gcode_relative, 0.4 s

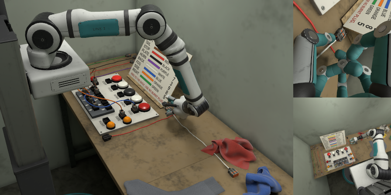R 597 -36 59, 14 81 -57, 97 1 25, 28, tips 0 -35 147, 25 -10 108, -4 -6 133, -14 20 147, 20 6 93. Base. Camera -124 -1027 894, 41 73 -54, 87 -49 1

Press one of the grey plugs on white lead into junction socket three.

G91 G1 X4.5 Y19.4 Z-17.2 A-0.4 B0.3 C1.4 S28.5
